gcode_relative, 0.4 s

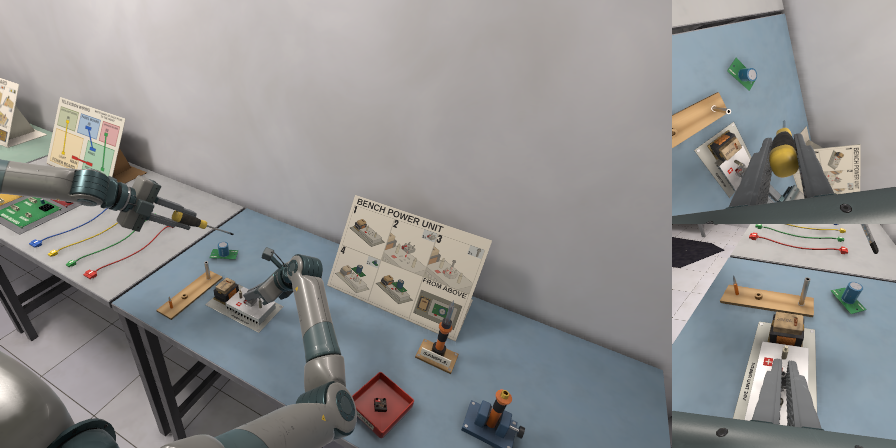R 699 36 60, 6 71 -70, 100 -9 0, 8. L 700 225 259, 68 -40 -62, 62 -16 77, 29. Base. Camera -15 -508 938, 76 31 -58, 41 -91 5

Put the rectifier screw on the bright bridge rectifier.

T1 G91 G1 X-0.4 Y-0.2 Z0.2 A0.0 B0.0 C0.0 S21.6
T2 G91 G1 X0.0 Y0.0 Z0.0 A0.0 B0.0 C0.0 S18.6
